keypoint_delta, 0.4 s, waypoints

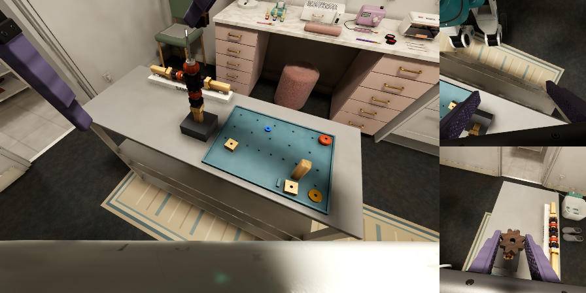R -48 124 426, -63 74 22, 34 0 94, 46. L -269 173 159, 0 100 0, -99 0 -10, 128. Camera 1257, 0 82 57, 100 0 0

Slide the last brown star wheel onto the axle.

R470506516503499511497498493 L500500500501500500501500500
